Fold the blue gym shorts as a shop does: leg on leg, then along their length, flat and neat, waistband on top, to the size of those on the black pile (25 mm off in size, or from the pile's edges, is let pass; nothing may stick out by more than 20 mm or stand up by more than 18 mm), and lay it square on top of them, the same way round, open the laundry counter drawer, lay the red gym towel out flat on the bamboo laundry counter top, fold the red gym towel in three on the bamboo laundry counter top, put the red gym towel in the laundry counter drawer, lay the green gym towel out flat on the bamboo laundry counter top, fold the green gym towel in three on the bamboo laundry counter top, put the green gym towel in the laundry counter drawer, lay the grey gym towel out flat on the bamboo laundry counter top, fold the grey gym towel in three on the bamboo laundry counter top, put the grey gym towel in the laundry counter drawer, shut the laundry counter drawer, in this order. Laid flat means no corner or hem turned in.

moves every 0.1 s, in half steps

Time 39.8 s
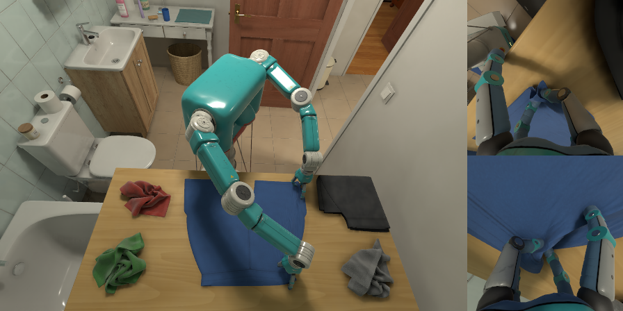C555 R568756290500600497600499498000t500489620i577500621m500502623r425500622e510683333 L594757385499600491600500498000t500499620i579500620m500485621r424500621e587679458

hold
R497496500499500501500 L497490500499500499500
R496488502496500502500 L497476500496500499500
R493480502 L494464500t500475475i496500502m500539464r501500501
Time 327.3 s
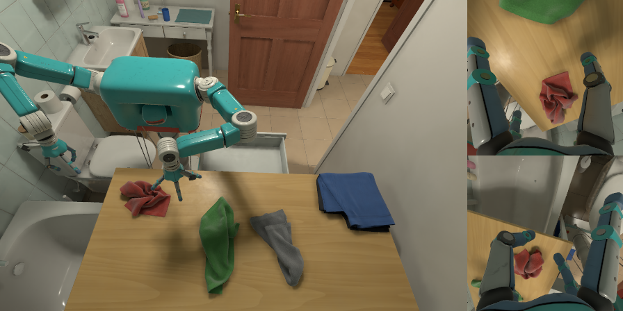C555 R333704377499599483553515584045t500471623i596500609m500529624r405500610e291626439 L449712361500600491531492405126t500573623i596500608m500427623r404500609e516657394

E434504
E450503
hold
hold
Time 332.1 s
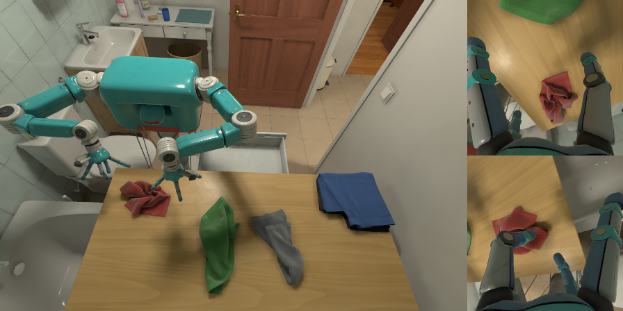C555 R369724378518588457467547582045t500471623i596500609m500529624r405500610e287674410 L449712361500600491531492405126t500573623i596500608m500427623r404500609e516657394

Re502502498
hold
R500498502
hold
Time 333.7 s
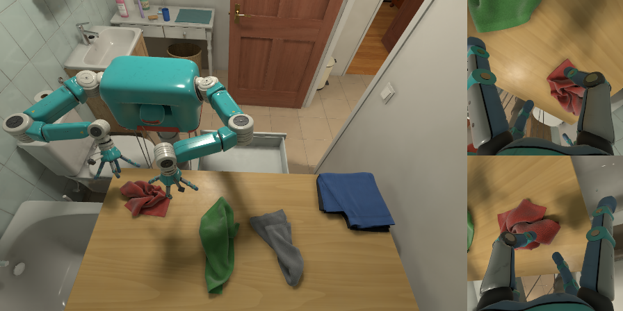C555 R379727381519586452465552578040t500473623i592500612m500526623r409500613e296679403 L445713358497600495484495401067t500545623i596500608m500465623r404500609e513659392

R520504507496500498500 L494504494502528500500t500492500m500512500
R520506507496500498500 L494504494502530500500t500488500m500512500
R518506510496498500500 L492504496502530500500t500488500m500506500
R518506508496498500500 L492506496502530500500t500487500m500505500
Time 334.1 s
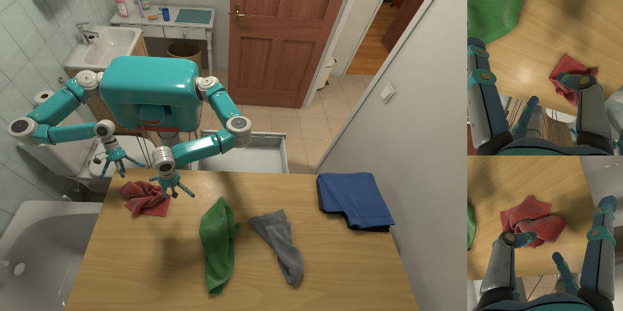C555 R384729383520584450465554577040t500473623i592500612m500526623r408500612e300681400 L444715356496600498462497408042t500532623i596500608m500476623r404500609e511661391

R520506507496498500500 L492506494502532500500t500490500m500502500
R520506507 L492506494502534500500t500494498i499500501m500511496r501500501
R518506508496500500500 L492506494502534500500t500498500i500500501m500501500r499500500
R518506508496500498500 L492508494502532500500t500494498i499500501m500508497r501500501
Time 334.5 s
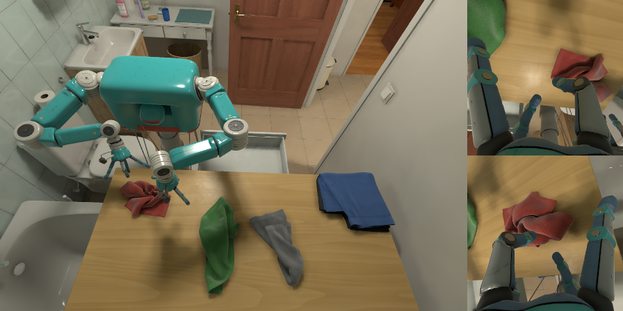C555 R388731384520583448465556575040t500473623i592500612m500526623r408500612e305684398 L442717355496600501440498420029t500524623i596500608m500481622r403500608e508663389

R518506508496498498500 L490508494502532500500t500485494i497500503m500518491r504500503
R516508508496498500500 L492510494502534500500t500499500i500500499m500498500r501500500
R516508508496498500500 L492510494502536500500t500503502m500492503r497500497
R514508508496498500500 L492510494502534500500r495500496
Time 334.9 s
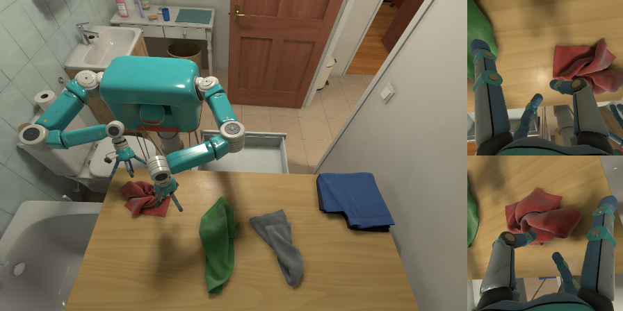C555 R392733385522581446464558573040t500473623i592500612m500526623r408500612e309687396 L440720353496600504421499439024t500520622i593500611m500483622r408500612e505665388

R514508506496500500500 L490510494502534500500i503500497
R514508506496500498500 L492510494502534500500
R514508506496498498500 L492510492502534500500
R512508506496498500500 L492510494502534502500
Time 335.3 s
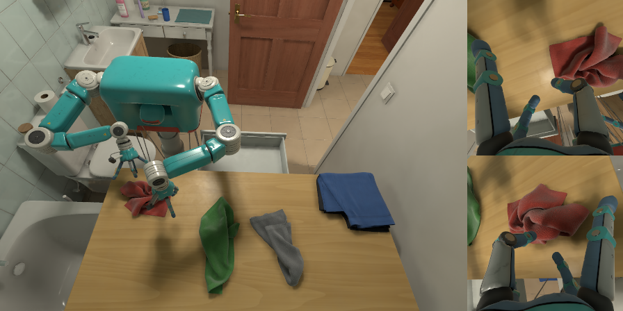C555 R394735386522580444464560571040t500473623i592500612m500526623r408500612e312690395 L438722352498600506409500458030t500522623i593500611m500479623r404500609e501667387

R510510506496498500500 L492510494500536502500
R510510504496498500500 L492510494498536504500
R510508504494500500500 L490512494498534504500
R510508504 L492514494500532504500
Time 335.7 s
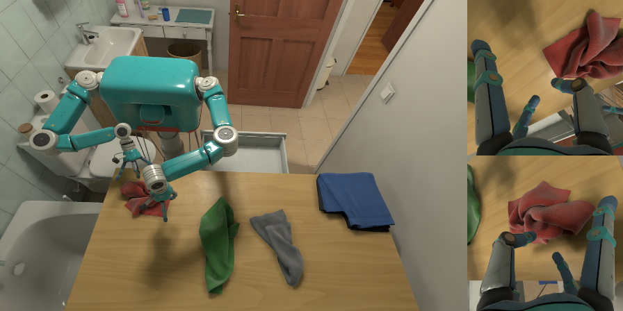C555 R397738386523577441463563568040t500473623i592500612m500526623r408500612e315692395 L436726350497600507401498487030t500522623i593500611m500478623r404500608e499670386

R510508504496498500500 L492516494500534504500
R508510504496498500500 L492516494498534504500
R508510506496498500500 L492518494498532504500
R508510504496498500500 L492518494498532504500
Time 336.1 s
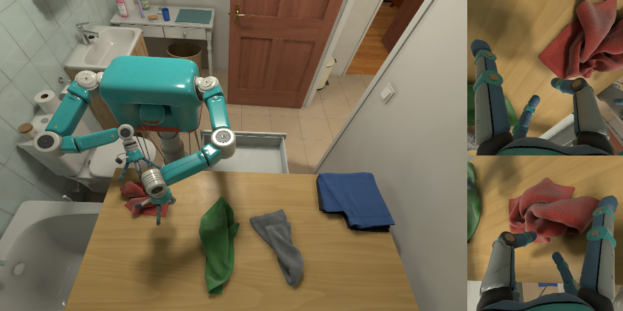C555 R399741387524576439462565566040t500473623i592500612m500526623r408500612e318695395 L434730348495600507401494512030t500522623i593500611m500478623r404500608e497673386

R508510504 L494518494498532504500
R508510504496500500500 L494520494500530504500
R508510504 L494520494500530504500
R506510504496498500500 L492520496498530504500
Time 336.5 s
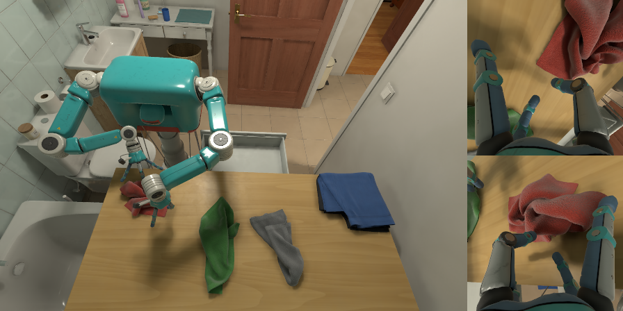C555 R401743387524574437462566564040t500473623i592500612m500526623r408500612e320697395 L433735346494599508407491535030t500522623i593500611m500478623r404500608e494676385

R506510504 L494520496498530504500
R506508502496498500500 L494520496500528504500
R504508502 L494520494500526504500
R504508504498498500500 L494520496498526504500
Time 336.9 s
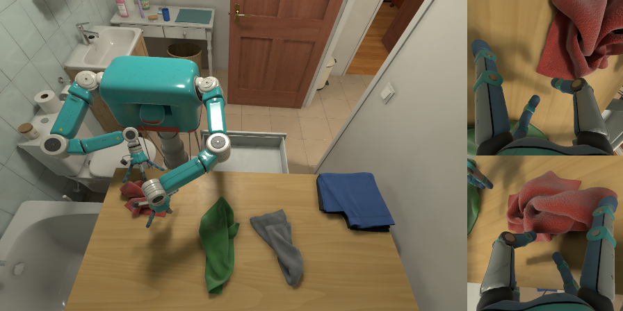C555 R402746387524573436461568562040t500473623i592500612m500526623r408500612e321699395 L431740345493599509417489554030t500522623i593500611m500478623r404500608e492679385

R504508504496500500500 L494518496498526504500
R504508502496500500500 L494518496500524504500
R502508502 L494518496500522504500
R502508502498498502500 L494518496498522502500
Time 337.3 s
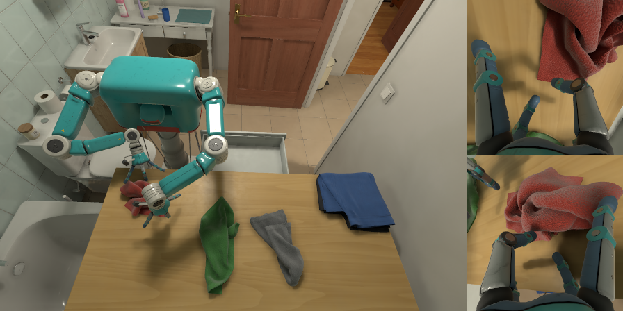C555 R402748387524572435460569561040t500473623i592500612m500526623r408500612e322700395 L430745344492599511428487568030t500522623i593500611m500478623r404500608e490682385

R502506502 L496516496498522502500
R502506502496500500500 L496514498500520502500
R500506502 L496512498500516502500
hold
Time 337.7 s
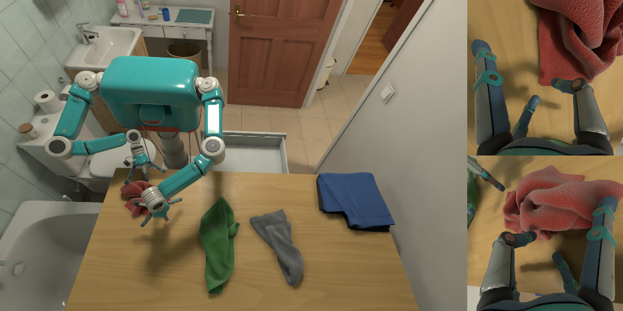C555 R402750387524571433460570559040t500473623i592500612m500526623r408500612e323702396 L429748343492599511438486577030t500522623i593500611m500478623r404500608e487684385

R500498502
hold
hold
L500504502
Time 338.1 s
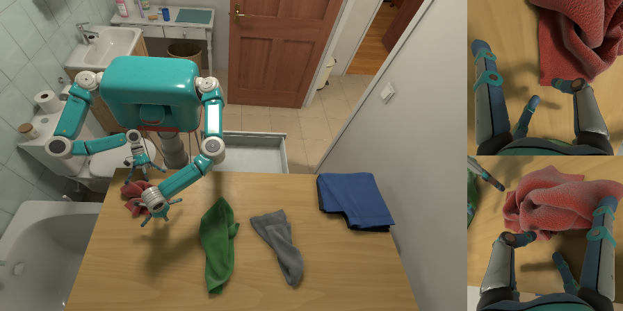C555 R403750387524571433460570559040t500473623i592500612m500526623r408500612e323702396 L429748343492599511438486577030t500522623i593500611m500478623r404500608e487684385

L500512502
L500518502
L498518500498500500500
L498516500
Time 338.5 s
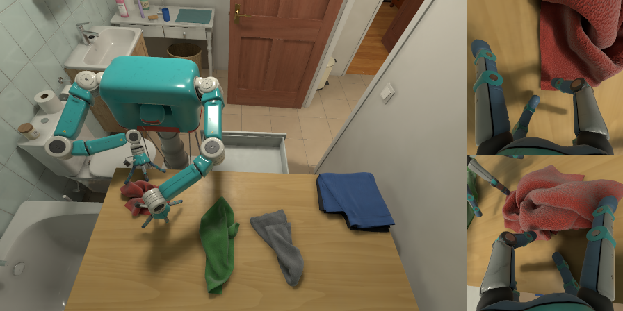C555 R403750387524571433460570559040t500473623i592500612m500526623r408500612e323702396 L429753343492599511438486577030t500522623i593500611m500478623r404500608e486687385

L500514502
L500508502
hold
hold
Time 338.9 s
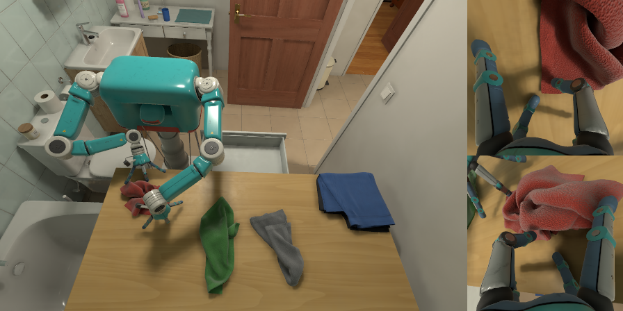C555 R403750387524571433460570559040t500473623i592500612m500526623r408500612e323702396 L429755343492599511438487577030t500522623i593500611m500478623r404500608e486688386

hold
L500498502
L500500502
L500502502
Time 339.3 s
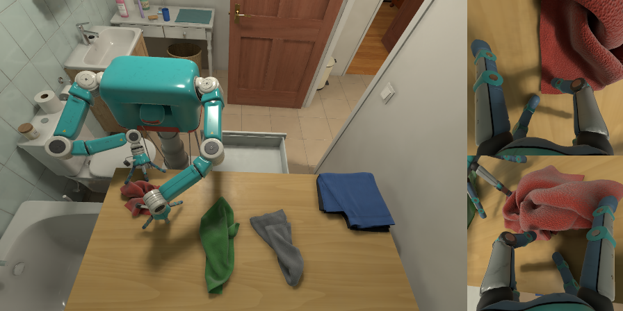C555 R403750387524571433460570559040t500473623i592500612m500526623r408500612e323702396 L429755343492599511438487577030t500522623i593500611m500478623r404500608e486688386

L500504502
L500504502
L498502504
L498502504
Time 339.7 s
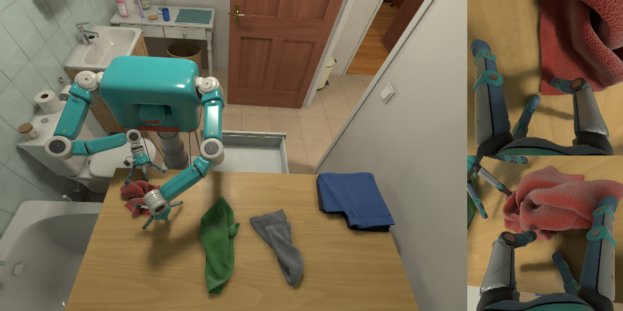C555 R403750387524571433460570559040t500473623i592500612m500526623r408500612e323702396 L428756343492599510438487577029t500522623i593500611m500479623r404500608e486688386

hold
hold
Lm500499501
hold
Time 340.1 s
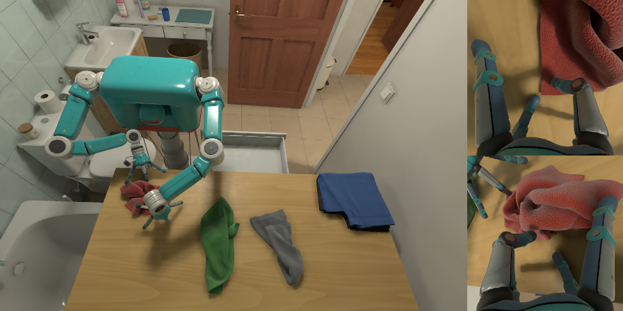C555 R403750387524571433460570559040t500473623i592500612m500526623r408500612e323702396 L428756343492599510438487577029t500522623i593500611m500479622r404500608e486688386

hold
L498504504m500498502
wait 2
L498502504t500495500i503500497m500503501
Lm500504501
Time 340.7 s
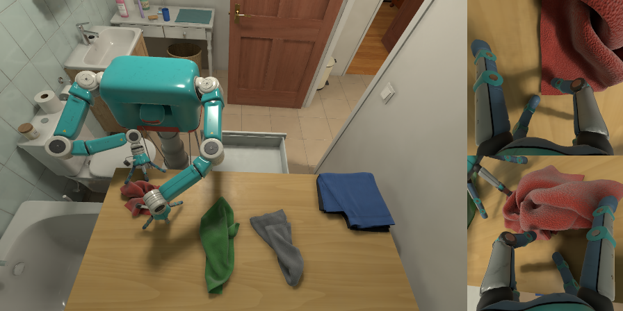C555 R403750387524571433460570559040t500473623i592500612m500526623r408500612e323702396 L428756343492599510438487577028t500521623i593500611m500479623r404500608e486688386

Lt500495500m500504500
L500502504t500495500m500505500
Lt500495500m500504500
Lt500495500m500504501
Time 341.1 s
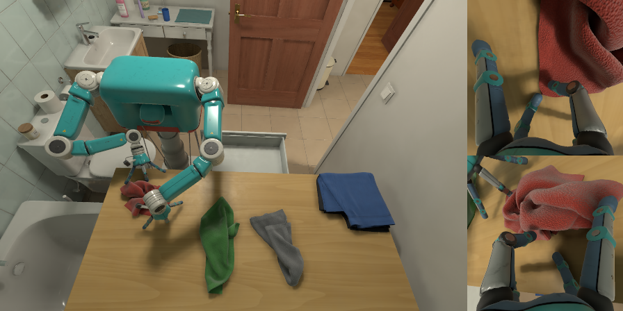C555 R403750387524571433460570559040t500473623i592500612m500526623r408500612e323702396 L428756343492599510438487578016t500515623i593500612m500485623r404500608e486688386

L500502502t500495500m500504501
Lt500495500m500504501
Lt500495500m500504500
Lt500494500m500505500
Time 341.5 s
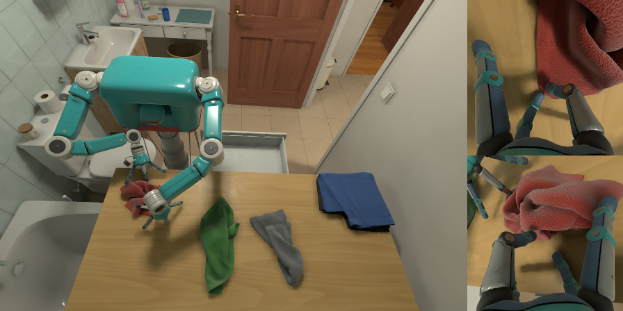C555 R403750387524571433460570559040t500473623i592500612m500526623r408500612e323702396 L428756343492599510438487578006t500509624i593500612m500490623r404500608e486688386

Lt500494500m500505500
L502504502t500499499m500505500
L502504502500500500500m500507501
Lm500508501
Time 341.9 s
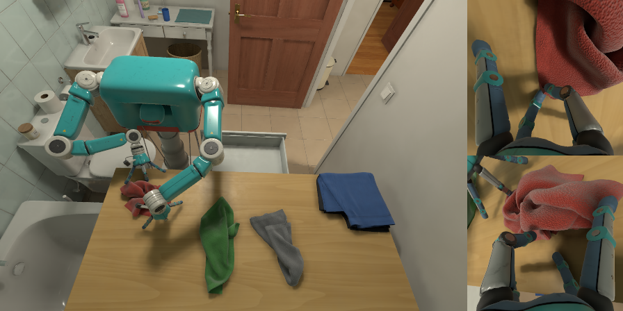C555 R403750388524571433460570559040t500473623i592500612m500526623r408500612e323702396 L428756343491599510438486578001t500508624i593500612m500494624r404500608e486688386

Lt500499499m500508500
L500504504t500489495i502500498m500513491r501500501
Lt500480488i500500499m500523479r503500503
L500502504t500474482i497500502m500530469r506500505
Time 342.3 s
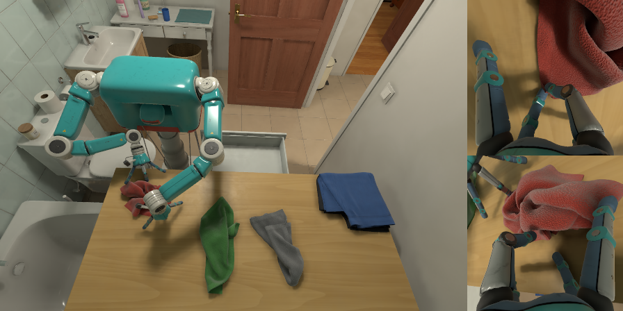C555 R403750387524571433460570559040t500473623i592500612m500526623r408500612e323702396 L428756343491599510438487578000t500508624i592500612m500497625r404500609e486688386

Lt500476483i496500503m500531470r506500505
Li497500503m500531472r506500505
L500502504t500480485i498500501m500530473r505500504
Lr505500504
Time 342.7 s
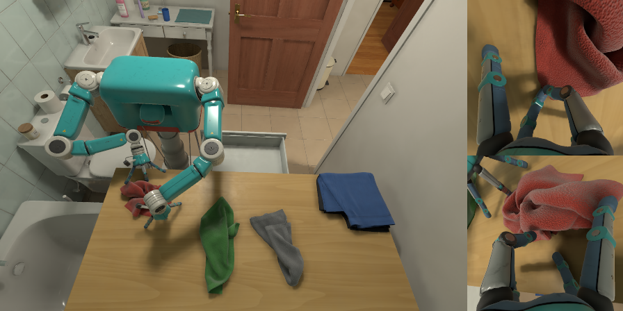C555 R403750387524571433460570559040t500473623i592500612m500526623r408500612e323702396 L428756343491599510438486578000t500505622i586500617m500497623r411500615e486689386

Li498500501
Li495500503r503500502
L500502502i494500503
hold
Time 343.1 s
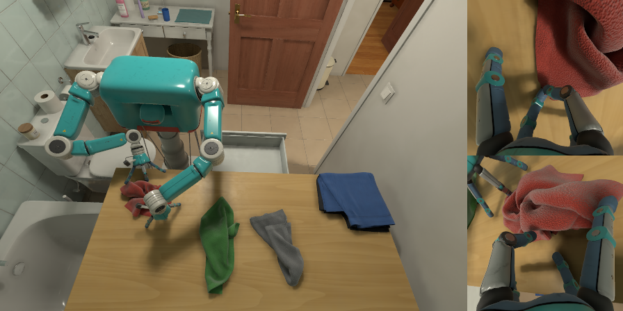C555 R403750387524571433460570559040t500473623i592500612m500526623r408500612e323702396 L428756343491599510438486578000t500505622i580500620m500497623r415500618e486689386

Li496500502r501500501
Li496500502
hold
Li497500501
Lr499500499
L500504502r499500499
hold
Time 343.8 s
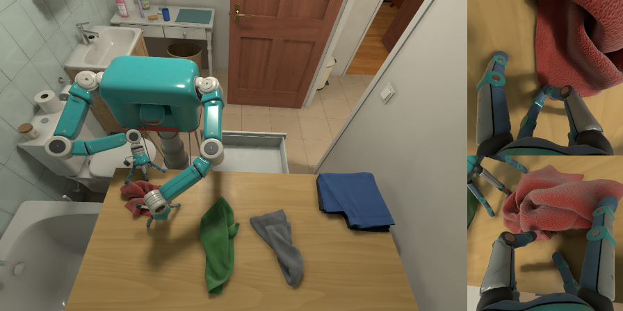C555 R403750388524571433460570559040t500473623i592500612m500526623r408500612e323702396 L428756343491599510438486578000t500505622i575500622m500497623r419500620e486689386

L500502502
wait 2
L500488504
L500474504
L500466502
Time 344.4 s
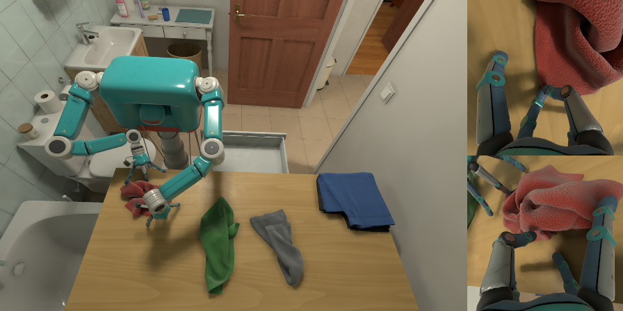C555 R403750387524571433460570559040t500473623i592500612m500526623r408500612e323702396 L428754343491599511438486578000t500505622i575500622m500497623r420500620e486687385

L500462502
L500460502502496500500
L502460500502490502500
L504462500502482502500
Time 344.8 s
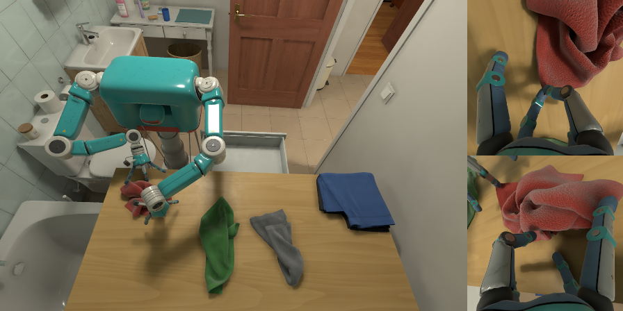C555 R403750387524571433460570559040t500473623i592500612m500526623r408500612e323702396 L428746343490599511436485575000t500505622i575500622m500497623r420500620e488683385

L506464502502478502500
L506464502502476504500
L508464500502476504500
L510464500502474502500
